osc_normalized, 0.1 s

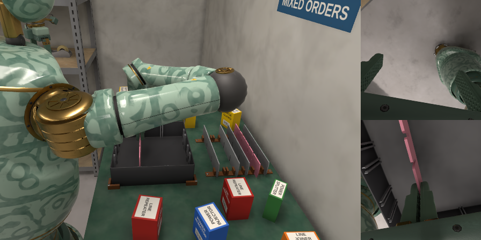R 369 -110 94, -1 -1 -100, 75 -66 0, 2. L 339 461 232, 0 0 -100, 0 -100 0, 110. Base. Camera -82 -654 558, 67 56 -49, 66 -75 5

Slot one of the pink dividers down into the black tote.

[0.002, -0.004, -0.063, 0.000, 0.000, 0.000, 1.00, 0.000, 0.000, 0.000, 0.000, 0.000, 0.000, -1.00, 0.000, 0.000, 0.000]
